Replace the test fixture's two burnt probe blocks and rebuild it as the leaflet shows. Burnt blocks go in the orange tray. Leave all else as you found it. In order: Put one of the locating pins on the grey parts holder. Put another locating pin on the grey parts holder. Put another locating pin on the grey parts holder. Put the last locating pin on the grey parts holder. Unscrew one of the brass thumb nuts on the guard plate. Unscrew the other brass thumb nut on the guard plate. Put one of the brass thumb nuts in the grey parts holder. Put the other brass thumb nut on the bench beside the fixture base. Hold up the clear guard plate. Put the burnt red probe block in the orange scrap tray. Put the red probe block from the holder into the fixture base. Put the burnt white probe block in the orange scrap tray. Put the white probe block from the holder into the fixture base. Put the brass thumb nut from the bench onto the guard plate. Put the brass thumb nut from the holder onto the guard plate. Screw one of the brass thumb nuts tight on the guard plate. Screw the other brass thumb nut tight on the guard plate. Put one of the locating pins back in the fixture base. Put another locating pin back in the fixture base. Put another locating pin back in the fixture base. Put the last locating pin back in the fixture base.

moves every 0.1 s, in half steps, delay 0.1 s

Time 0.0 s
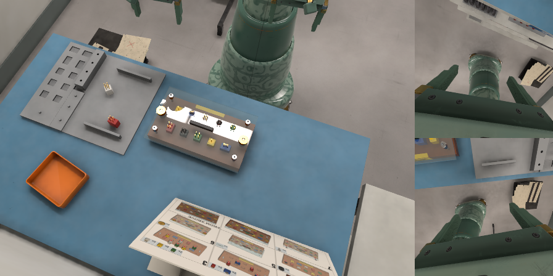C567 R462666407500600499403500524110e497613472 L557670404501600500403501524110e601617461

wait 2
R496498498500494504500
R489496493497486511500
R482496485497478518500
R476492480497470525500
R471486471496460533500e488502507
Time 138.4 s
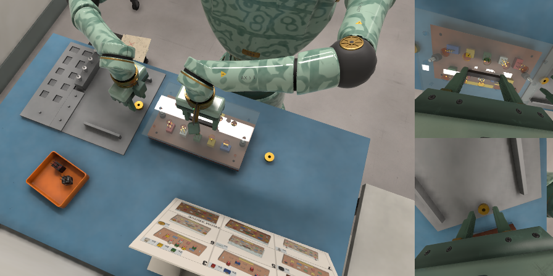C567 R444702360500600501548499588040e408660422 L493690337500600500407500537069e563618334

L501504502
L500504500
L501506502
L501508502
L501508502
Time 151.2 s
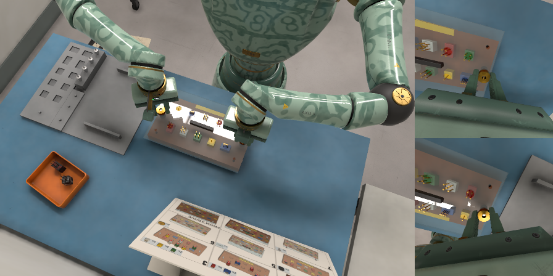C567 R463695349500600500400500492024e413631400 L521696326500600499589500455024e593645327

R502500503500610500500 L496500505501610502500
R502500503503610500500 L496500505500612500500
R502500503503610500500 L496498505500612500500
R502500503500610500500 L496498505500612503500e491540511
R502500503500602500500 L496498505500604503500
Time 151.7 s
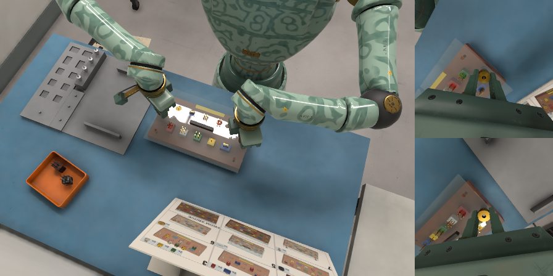C567 R463696349500600500453500588024e414623399 L521696326500600500496500400024e592656329

R504500502500564500500 L496498505501566502500
L496498505501524502500
hold
hold
R504500502500500500515 L496498505501502502514
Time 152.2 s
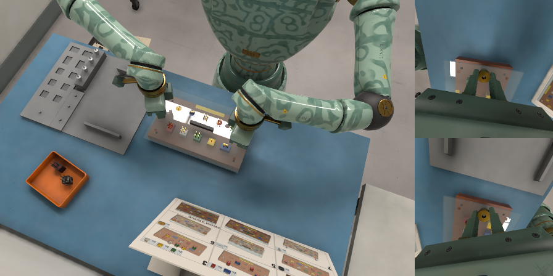C567 R463696349500600500490500599024e414621399 L521696326500600500458500409024e591658330

R504500502500500500511 L496498505501502502511
R501500502500498500500
R500498500
R500498500500474500500 L500500500500474500500
R500498500500430500500 L502500499500430500500
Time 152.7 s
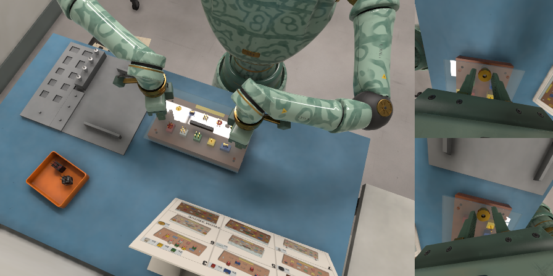C567 R463696349500600500489500599035e414621399 L521696326499600500457500410035e591658330

R501500502500400500500 L500498500500400500500
R500500500500392500500 L501498502500392500500
R500500500500390500500 L501498502500390500500e507474493
R501498502499390498500 L502498499500390500500
R501498502499390498500 L500500500501390502500
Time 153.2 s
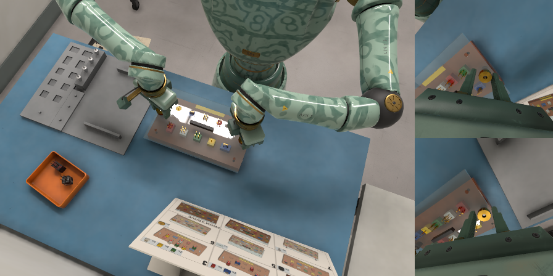C567 R463696349500600501412499547035e413628399 L521696326500600500550500414035e592649328

R500498500500390500500 L501500502501390502500
R500500500500390500500 L501498502500390500500
R501500502500390500500 L500498500502392499500
R500500503500390500500 L500498500503392500500
R500500500500392500500 L501498502501390502500
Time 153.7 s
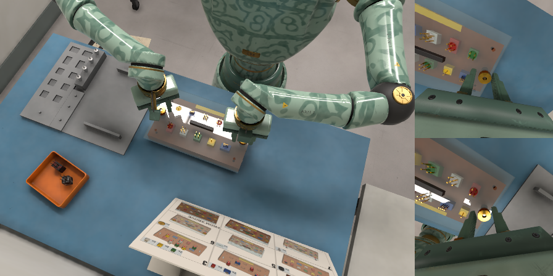C567 R463696349500600501410500456035e412633400 L521696326500600500600500490035e593642326

R500500500499392498500 L501498502500390500500
R501498502499390498500 L501500502502390499500
R500498503500390500500 L500500500502390499500
R500500500500390500500e503530500 L500498500500392500500
R500500500500390500500 L501498502500392500500
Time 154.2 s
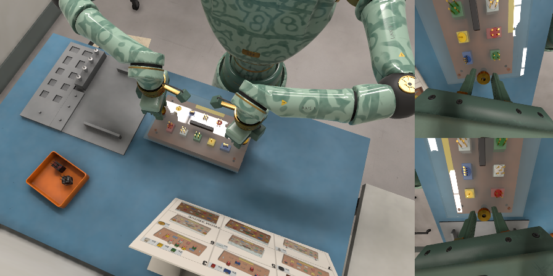C567 R463696349500600501493501400035e412639401 L521696326500600500558500581035e593633326

R501500502499390498500 L501498502501390502500e498476501
R501498502499390498500 L500498500501390502500
R501500502500390500500 L501500502500390500500
R500500500500390500500 L501498502500390500500
R500500500499390498500 L500498500501390502500
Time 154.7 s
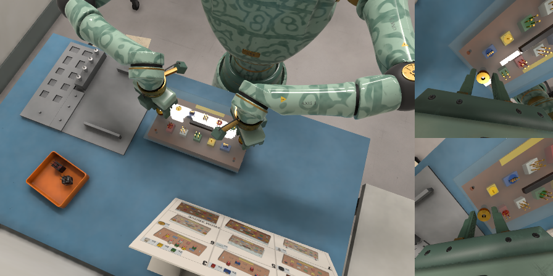C567 R463696349500600501588501453035e414647401 L521696326500600499450501586035e591623326

R501498502499392498500 L500498500501390502500
R501498502499392498500 L501498502502390499500
R500500500499416498500 L501500502502416499500
R498500501500460500500 L500500500500460500500
hold
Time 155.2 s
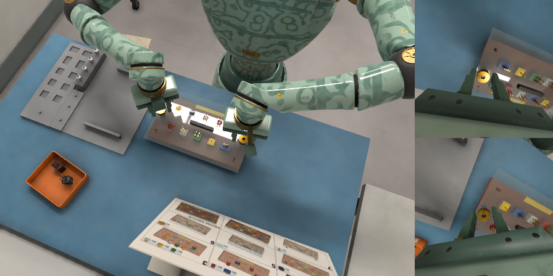C567 R463696349500600501593499537035e415652401 L521696326500600500401500517035e589617328

hold
R501500502500500500500 L501498502
hold
hold
R501498502498500501465 L501500502500500500465
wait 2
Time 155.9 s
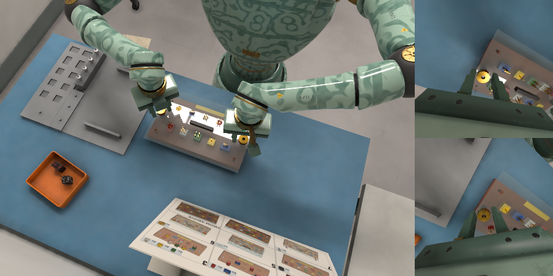C567 R463696349500600501591500541026e415652401 L521696326500600500401500513026e589616328

hold
R500498500500526500500 L498498501501526502500
R500498500500570500500e497490500 L498498501501570502500
R500498500500600500500 L497498502498600501500
R500498500500608500500 L497498502498610501500
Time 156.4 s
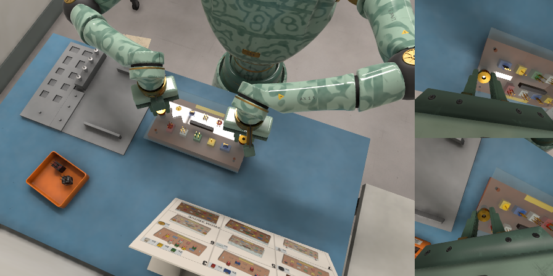C567 R463696349500600501598500517025e414651401 L521696326500600500407500536026e590619327

R500498500501610502500 L497498502501610502500
R500498500501610502500 L497498502500610500500
R500498500501610502500 L497498502500612500500
R500498500501608502500 L495498503500612500500
R500498500500610503500 L495498503500612500500
